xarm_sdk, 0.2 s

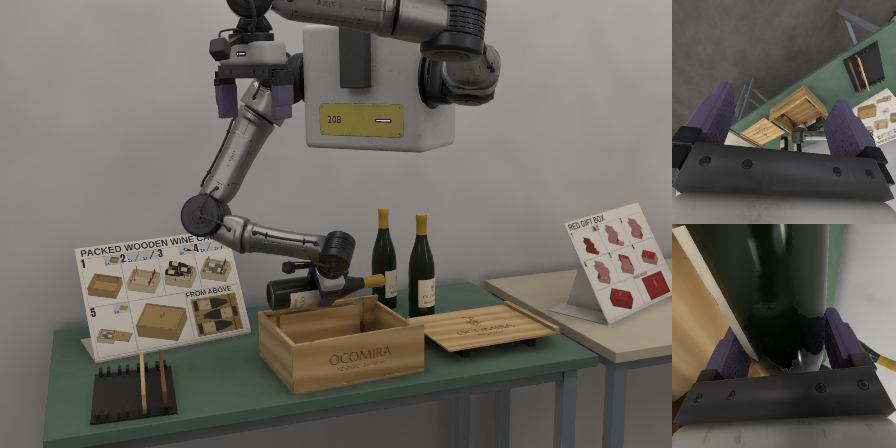R 14 -166 180, -43 -58 -70, -41 -56 72, 74. L 607 111 663, 0 0 -100, 0 -100 0, 94. Base. Camera 1602 873 748, -83 -52 -21, -52 85 -2
right.set_servo_cartesian([14.2, -165.8, 179.7, 134.1, 0.3, -36.4])
right.set_gripper_position(670)
left.set_servo_cartesian([607.2, 110.7, 663.0, 180.0, 0.0, 0.0])
left.set_gripper_position(850)
base.move(0.0, 0.0, 0.0)

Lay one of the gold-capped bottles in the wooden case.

right.set_servo_cartesian([13.5, -167.9, 166.7, 133.8, -0.1, -36.4])
right.set_gripper_position(580)
left.set_servo_cartesian([607.2, 110.4, 663.0, 179.9, 0.0, 0.0])
